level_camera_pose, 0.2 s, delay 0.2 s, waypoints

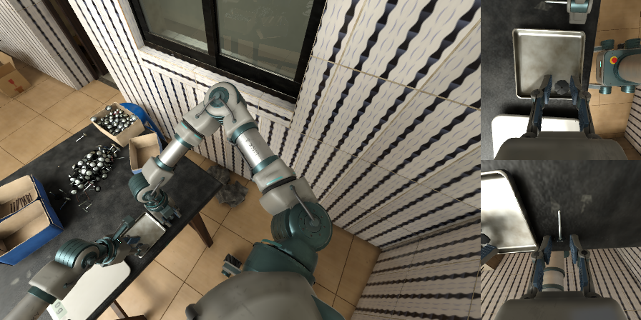R -239 770 239, 11 99 -9, 66 0 76, 32. L -335 767 150, 24 92 30, 80 -1 -60, 33. Base. Camera 789, 0 85 53, 100 0 0
R440693310511599491566500576032 L416692288524592530580499440033 B500500500

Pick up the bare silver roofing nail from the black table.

R440693310511599491566500575014 L416692287523593530579500439024
